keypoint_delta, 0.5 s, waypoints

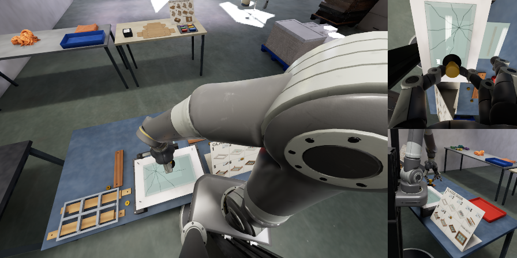R -128 631 220, 0 100 0, -27 0 96, 25, tips 0 -25 175, 30 95 176, 0 23 178, -30 97 176. Base. Head 11 57. Camera 1680, 0 84 54, 100 0 0

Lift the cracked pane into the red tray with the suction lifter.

R481544482497499511504500483t500532485i500500499m500452472r500500500 B500500500 E500500
